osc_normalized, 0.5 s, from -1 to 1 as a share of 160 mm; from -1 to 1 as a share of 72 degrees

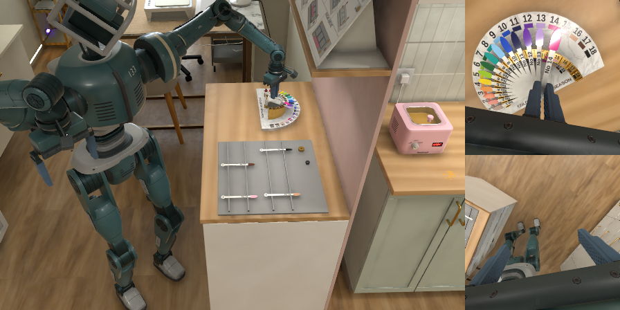R 375 -300 506, 0 0 -100, 0 -100 0, 110. L 191 711 105, 0 0 -100, 1 -100 0, 7. Base. Camera 1137 -554 1191, -51 53 -68, 73 68 -1

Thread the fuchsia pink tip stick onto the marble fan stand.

[0.000, 0.000, 0.000, 0.000, 0.000, 0.000, -1.00, -0.005, 0.004, -0.045, 0.000, 0.000, 0.000, 1.00, 0.000, 0.000, 0.000]
